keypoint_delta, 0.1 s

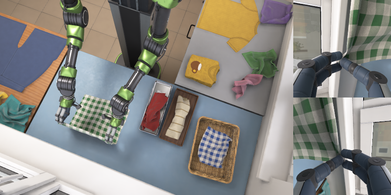R -467 1060 116, -34 32 -89, -11 -95 -30, 0, tips 0 -6 142, 12 6 144, -12 6 144. L -193 1061 13, -34 32 -89, 11 95 30, 0, tips 0 5 142, 12 -8 144, -12 -7 144. Base. Camera 1268, 1 97 23, 100 -1 0

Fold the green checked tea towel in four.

R500506503505524511504526507t500513494i500490496m500489495 L502506503504523511502525507t500488494i500511495m500509496
